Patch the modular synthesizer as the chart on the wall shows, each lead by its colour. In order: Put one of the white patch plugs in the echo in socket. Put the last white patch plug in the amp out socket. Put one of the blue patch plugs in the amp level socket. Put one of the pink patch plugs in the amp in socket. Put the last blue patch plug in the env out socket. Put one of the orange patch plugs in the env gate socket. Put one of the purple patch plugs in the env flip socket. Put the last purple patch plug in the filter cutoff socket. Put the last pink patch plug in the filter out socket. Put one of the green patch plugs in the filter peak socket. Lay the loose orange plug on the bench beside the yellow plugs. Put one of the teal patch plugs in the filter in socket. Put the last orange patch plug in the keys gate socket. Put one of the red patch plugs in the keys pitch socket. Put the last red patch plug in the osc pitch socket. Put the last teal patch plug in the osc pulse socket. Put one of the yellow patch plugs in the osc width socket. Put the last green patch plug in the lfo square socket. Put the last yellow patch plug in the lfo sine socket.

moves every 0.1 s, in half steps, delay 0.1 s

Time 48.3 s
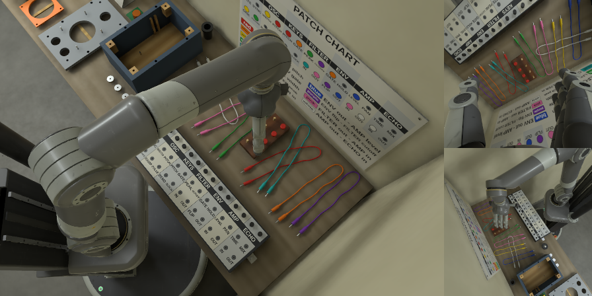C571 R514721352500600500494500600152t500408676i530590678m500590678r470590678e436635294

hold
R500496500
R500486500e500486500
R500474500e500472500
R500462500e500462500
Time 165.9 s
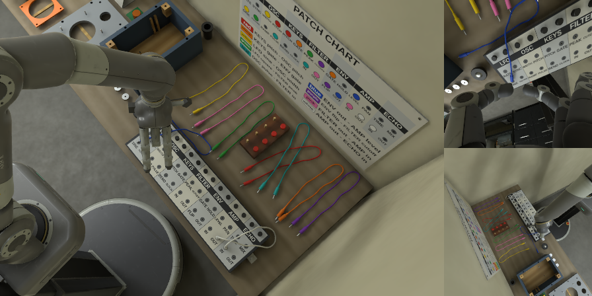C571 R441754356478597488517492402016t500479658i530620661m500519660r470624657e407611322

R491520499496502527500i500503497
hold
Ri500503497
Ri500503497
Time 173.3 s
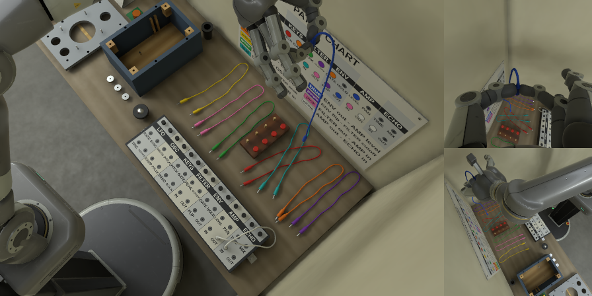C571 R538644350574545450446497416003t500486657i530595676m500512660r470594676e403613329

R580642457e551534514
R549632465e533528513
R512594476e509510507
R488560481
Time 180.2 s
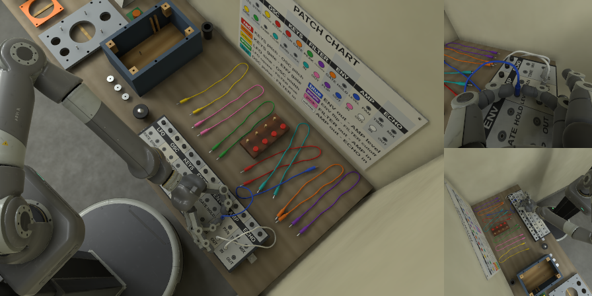C571 R492774293575542450445500417012t500481657i530595675m500516660r470601673e370694375

R504484499504514499500
R502480499503512501500i500512494r500509494
R502486499501508502500i500519489r500516490
Ri500517490r500516489
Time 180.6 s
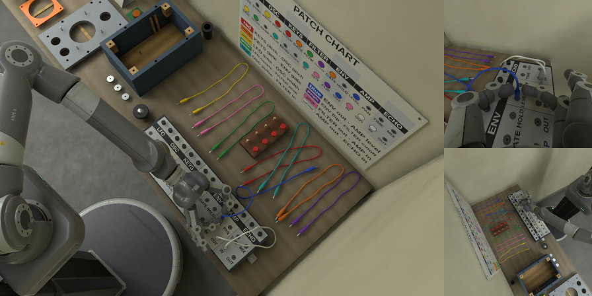C571 R493771293571543445438502421012t500481657i530598674m500517660r470603672e367697375

Ri500513491r500513491
R499498498i500510493r500509493
Rt500502500i500510493m500498500r500506495
Rt500505500m500495500
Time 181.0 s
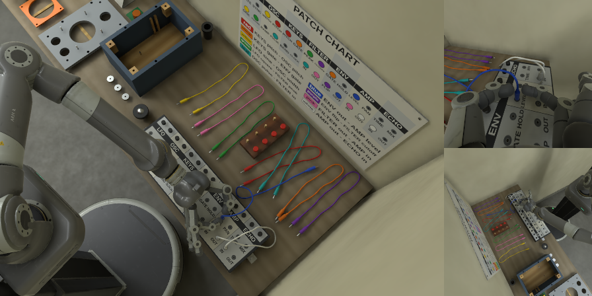C571 R493770293570544444437501422012t500481657i530620661m500516660r470623659e366697375

hold
Rt500504500m500495500
Rt500504500m500495500
Rt500500499m500497499
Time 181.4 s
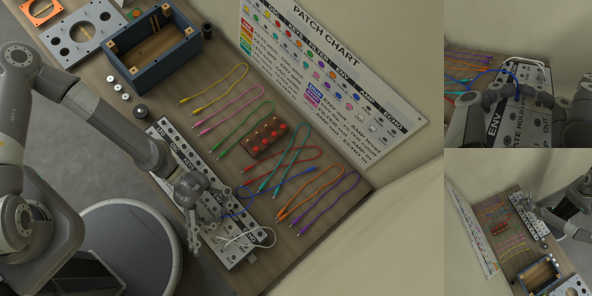C571 R493770293570544444437501422003t500485658i530623659m500512660r470622659e366697375

Rt500508496i500499501m500486492r500499500
Rt500515491i500495504m500476484r500496503
Rt500518489i500492507m500473480r500493505
R500504500i500492506m500473480r500494504
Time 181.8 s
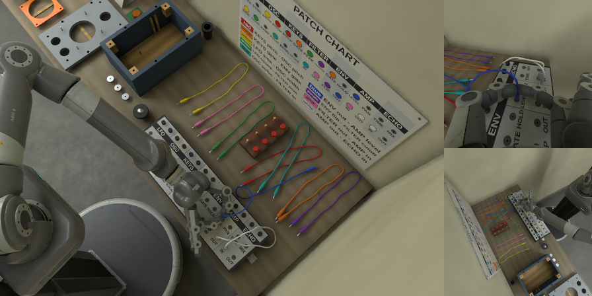C571 R493770293570544444437501422000t500487657i530619662m500509660r470616665e366697375

R500508500i500492506r500496503
R500514500i500492506
R500518500i500492505r500501499
R500520500i500495503
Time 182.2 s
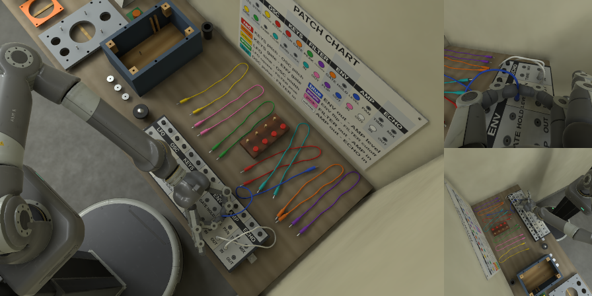C571 R493771293570544444437501422000t500488656i530610669m500510659r470608670e366698375

R500518500
R500520500i500496502r500503498
R500524500
Ri500495502
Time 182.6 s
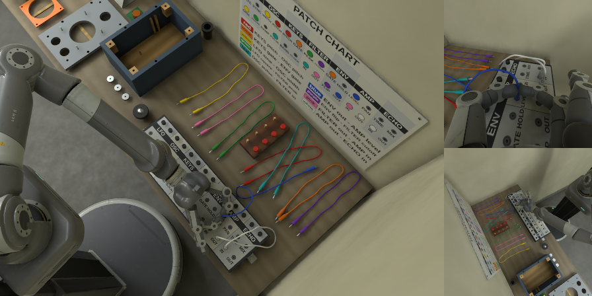C571 R493772293570543444437502422000t500488656i530604672m500510659r470605673e366700375

Ri500495502r500503498
R500516500i500495502m500473482
R498510501i500495502
R500508500
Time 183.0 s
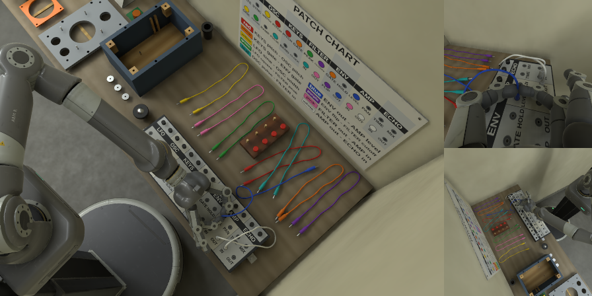C571 R493772293570544444437502422000t500488656i530598675m500510659r470605672e367699375

hold
hold
R502500499500500500500
hold
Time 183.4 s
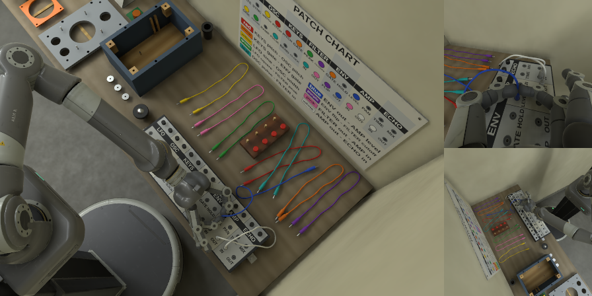C571 R493772293570544444437502422000t500488656i530595676m500510659r470605672e367699375

hold
R500502500
hold
hold
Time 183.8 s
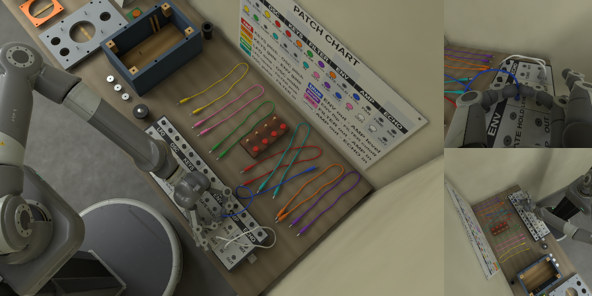C571 R493772293570544444437502422000t500488656i530595676m500510659r470605672e367698375

R500500500
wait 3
Rr500504497
Rt500509494i500508496m500483488r500509494
Rt500496500i500520489m500500497r500510493
Rt500488502i500527482m500511500r500516488
Rt500488503i500519487m500513501r500510492
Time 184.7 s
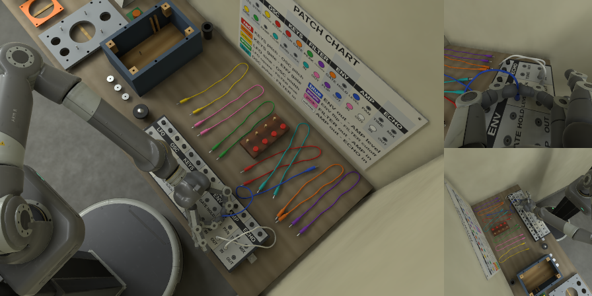C571 R493772293570544444437502422000t500486657i530604672m500510659r470610669e367698375

Rt500490501i500511491m500512502
Rt500496500m500505501r500506494
Rm500501500
R498500501
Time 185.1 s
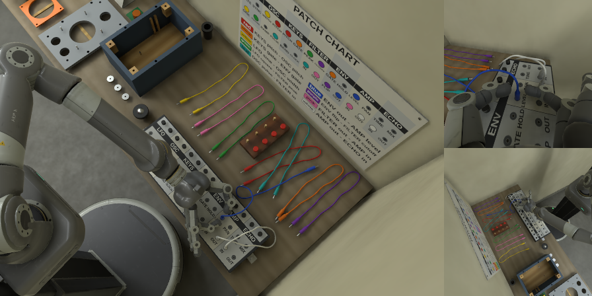C571 R493772293570544444437502422025t500475658i530623658m500523660r470621660e367698375

R487494510
R475484519
R472464526
R476446531499498503500t500501500
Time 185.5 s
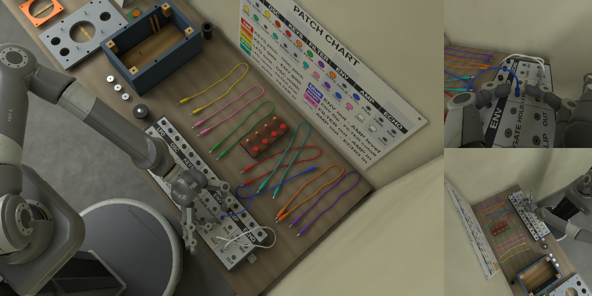C571 R491771294570544444437502422025t500475658i530624657m500523660r470624657e361699374

R484428536496492512500
R493424546494484524500e483394494
R493442559494476533500e495378487
R492460572493470537500e503372480
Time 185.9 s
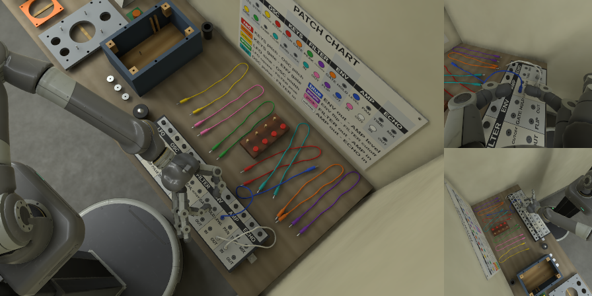C571 R486755304569549448443494418024t500476658i530624657m500523660r470624657e353683373

R490472584492468540500e510382472
R491482590491466542500
R490482594492466544500
R490484592492466544500
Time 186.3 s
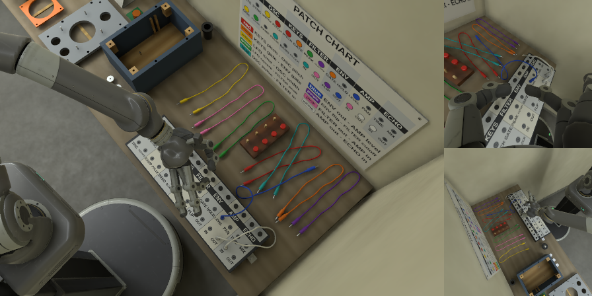C571 R483749322563567460470474408024t500476658i530624657m500523660r470624657e354657367

R490484592492466544500
R490484594491466547500
R490484594491466547500
R493484595492466544500
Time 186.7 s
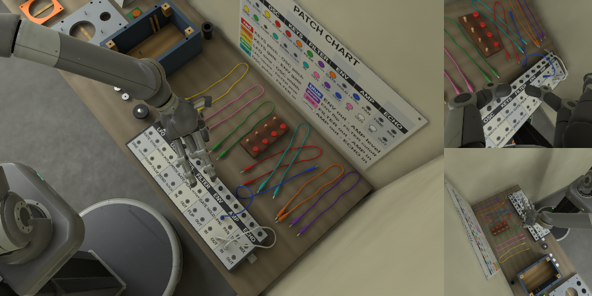C571 R480745343546583469506463407024t500476658i530624657m500523660r470624657e363640360

R490492594494468543500
R490506592493468546500
R491530581493466546500
R491554564493466546500
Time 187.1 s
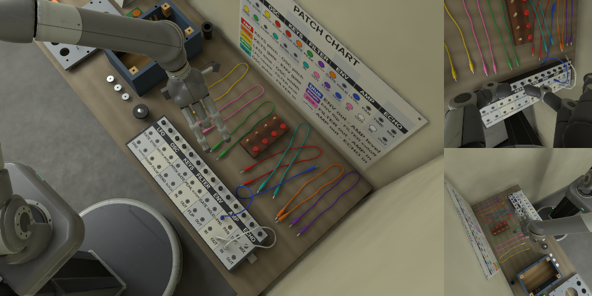C571 R477744364523593472542464417024t500476658i530624657m500523660r470624657e378634357

R492572544493466546500
R493584531493468546500
R494590522493468546500
R494592517493470542500
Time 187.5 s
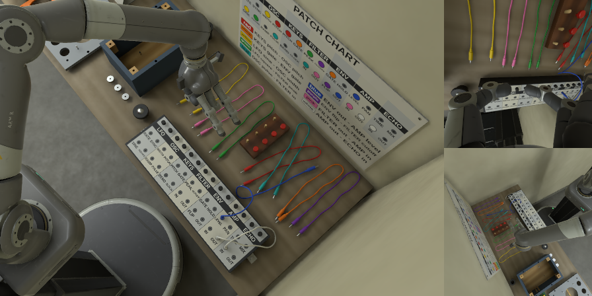C571 R475757375499594467572478434024t500476658i530624657m500523660r470624657e398644360

R493586516497482525500
R492576512
R492544507
R496516501
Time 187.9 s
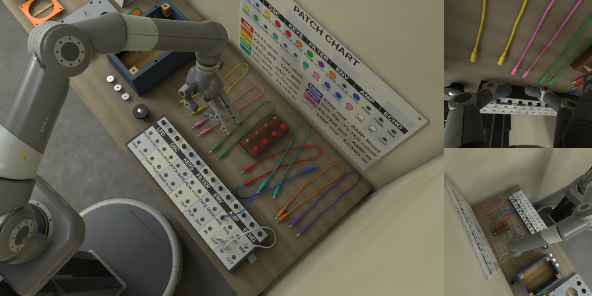C571 R474776379485591462584491446024t500476658i530624657m500523660r470624657e411660363

hold
hold
R499516496501500502500
R496532491501498502500
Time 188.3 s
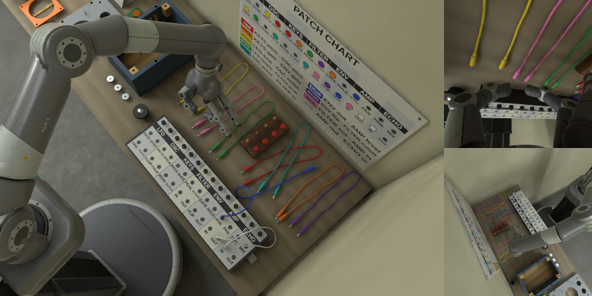C571 R473778379485592463584491446024t500476658i530624657m500523660r470624657e411661363

R497542488
R496544489502496499500
R495536493
R497524497500500500500
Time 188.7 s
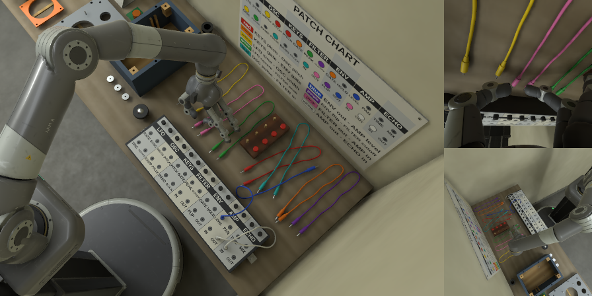C571 R473786377485592463585493448024t500476658i530624657m500523660r470624657e413665364

R500516500
R499512498
R499506498
hold
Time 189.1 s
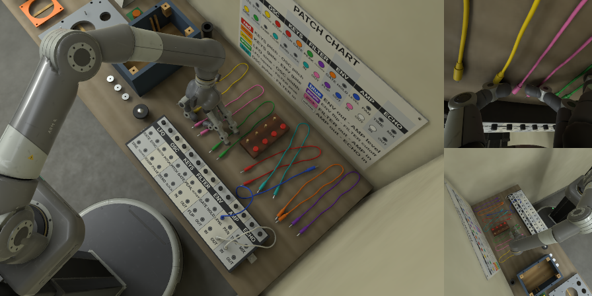C571 R472790376485592463585493448023t500476657i530624657m500523660r470624657e413667364

hold
Rt500499501
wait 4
Rt500502501m500497500
Rt500504500m500495500
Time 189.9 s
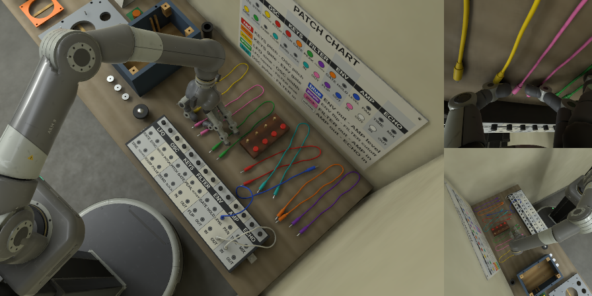C571 R472790376485592464585493448023t500476657i530624657m500523660r470624657e413667364

hold
Rt500504500m500495500
Rm500495500
Rt500503500m500495500
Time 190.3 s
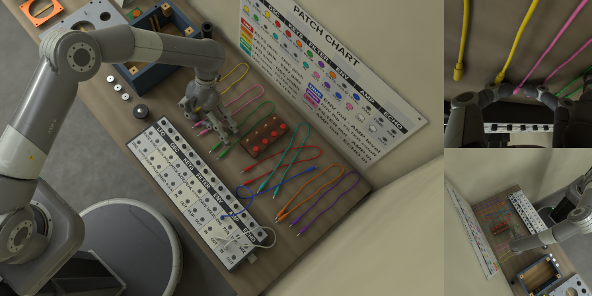C571 R472790376485592463585493448014t500480657i530624657m500517660r470624657e413667364

Rt500503500m500495500
Rt500503500m500501500
Rt500500499m500498499
Rt500504498i500496504m500491496r500498503
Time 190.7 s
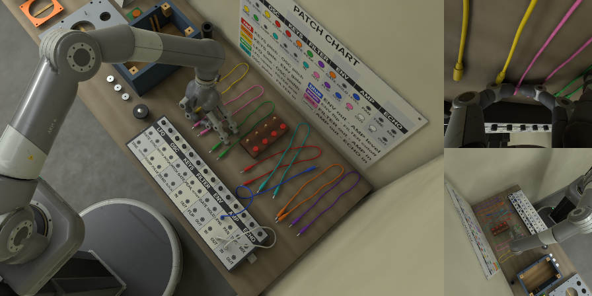C571 R472790376485592463585493448008t500483657i530624657m500514660r470624657e413667364

Rt500507495i500493506m500484491r500495505
Rt500509496i500493506m500486492r500493506
Rt500511495i500492506m500484491r500492506
R500498500i500492506m500483490r500492506
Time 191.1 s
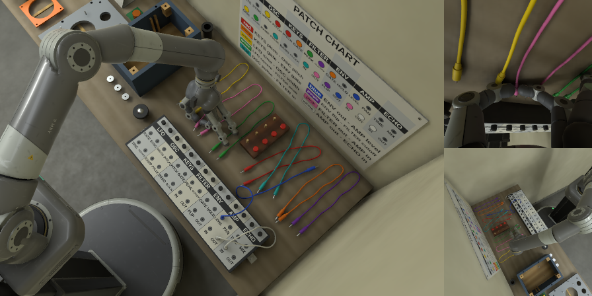C571 R472791376486592463585492448004t500483657i530621660m500510659r470619662e413667364

R500496500t500511494i500492506r500492506
R498490501t500512493i500492506m500482489r500492505
R498484501i500492506r500492505
R500478500t500511494i500492505m500483490r500492505
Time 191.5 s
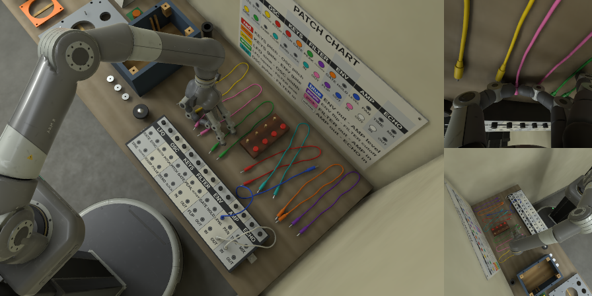C571 R472789376486592463585492448004t500483658i530613666m500510659r470609669e413666364

R502474499t500508496i500492505m500488494r500492505
R502472499t500506497i500492505m500491496r500492504
R500474500i500492505r500494503
R500482500i500492504r500495502
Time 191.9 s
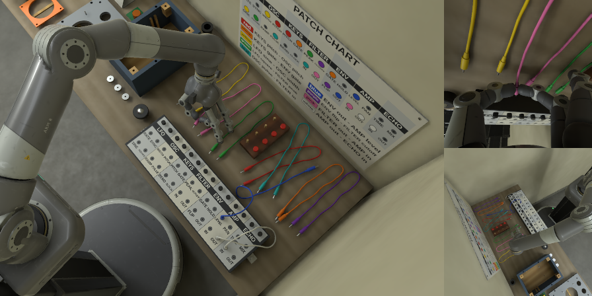C571 R472784376486592463585492448003t500484658i530605671m500510660r470600674e412663364

Ri500495502r500496502
hold
Ri500497501
R500498500t500507496i500498501m500490494
R500482500t500509495m500487492r500500499
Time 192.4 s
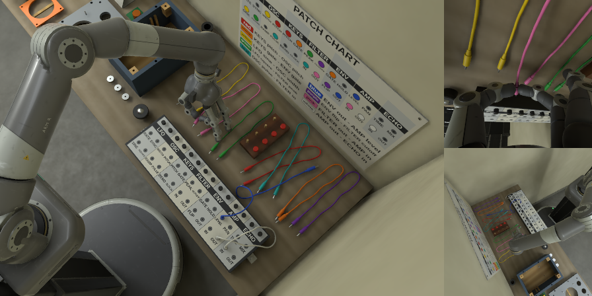C571 R472782376485592463585493448003t500484658i530596676m500510660r470595677e412661363

R500460500502500499500m500486492e486476497
R499432496514508499500e476438484
R496408495531516496500i500499500r500501500e477396460
R496400491541522494500t500511494m500483490e478376440
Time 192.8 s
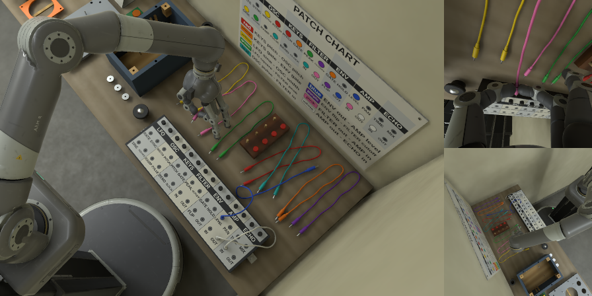C571 R472771376485595471583496444003t500484658i530595676m500510660r470594676e409654362

R496412489543526489500m500484490r500499501e474378429
R494422491546526486500t500512493m500482488e469384418
R493424492547526483500t500510494i500499501m500486491r500498501
R493422492543528478500t500511494m500484490
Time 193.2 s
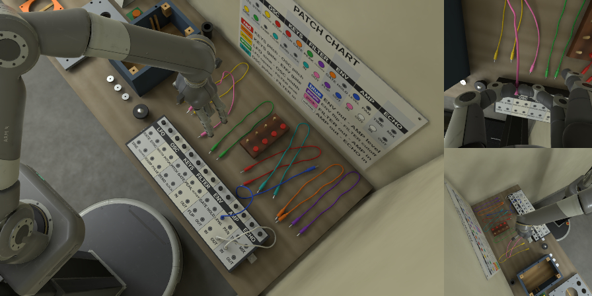C571 R471752375492599508571511430003t500484658i530594676m500510660r470594676e403627346

R491422493537530474500t500510494m500485491
R490424496536530471500t500511494m500483490
R490424496533530470500t500509494m500486491
R491428493525526471500t500510494i500501499m500485491r500501500
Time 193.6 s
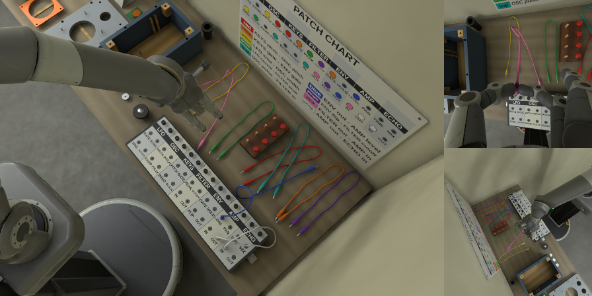C571 R470734375517592536557521421003t500484658i530593677m500510661r470593677e392607323

R493440494517522474500t500512493m500482489
R497462499510514481500t500513492m500479486
R500480500504506490500t500515490m500477484
R501486502504504494500t500514492i500499501m500479486r500499500
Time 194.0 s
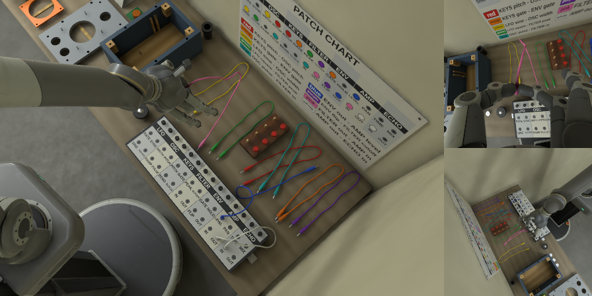C571 R468722374537582543549522416003t500484659i530594676m500510661r470595677e384598304

R500486500504504494500t500510494i500497501m500484490r500498501
R497486499503504492500t500509494i500498501m500485491r500498500
R498486501503504492500i500500499r500500499
R497490499504506494500i500502499r500501499
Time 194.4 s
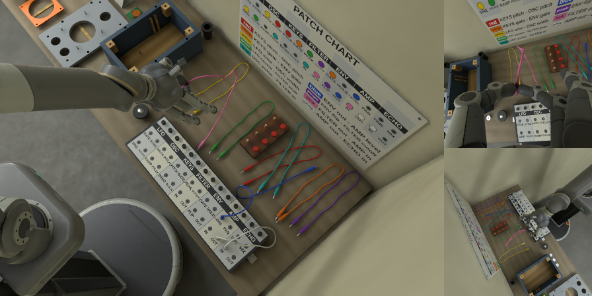C571 R468719374543579544548522415003t500484659i530592677m500510661r470592677e383597299

R497490499505506496500e509496473
R498484501504504494500e509496468
R497460499506510483500e494492457
R493430499509520468500e474490446
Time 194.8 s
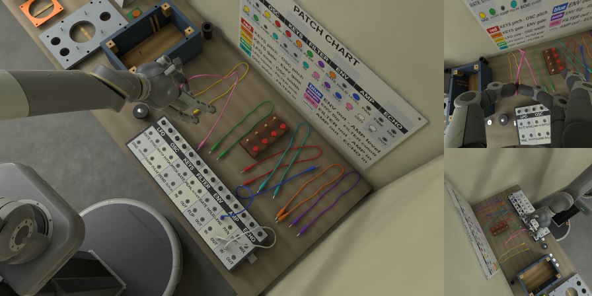C571 R468716373549575544545522413003t500484659i530594676m500510661r470594676e384596294

R487410501512526459500t500511493m500483489r500501500
R487408501508530460500t500513492i500501500m500481487
R493410503504532462500t500514491m500478485
R494416502502534461500t500516489m500475482
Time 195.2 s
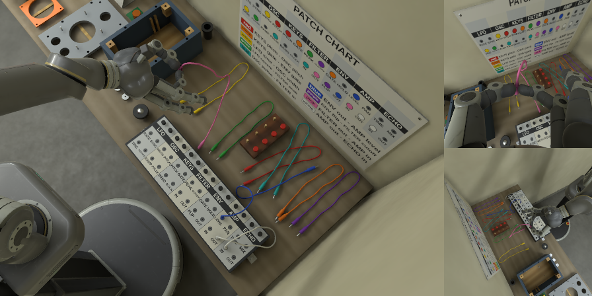C571 R467696373576554536532517407003t500484659i530595676m500510661r470595676e378594283

R495436498494536464500t500518488m500473480
R497462493484538470500t500519487m500471478
R505518470479544480500i500499500
R514574443482550492500
